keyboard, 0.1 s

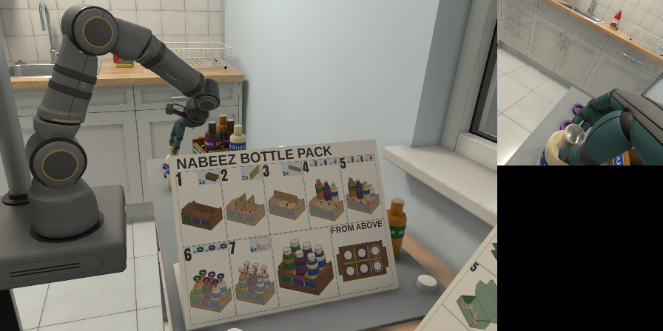R -202 401 1066, -33 94 -9, -28 0 96, 29, tips 13 18 105, 18 60 106, 3 60 106. Base. Camera 540, 1 39 92, 100 -2 0

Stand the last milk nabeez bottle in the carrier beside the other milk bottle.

> x10 thumb 0 2 0 index 0 -1 0 middle 0 -1 0
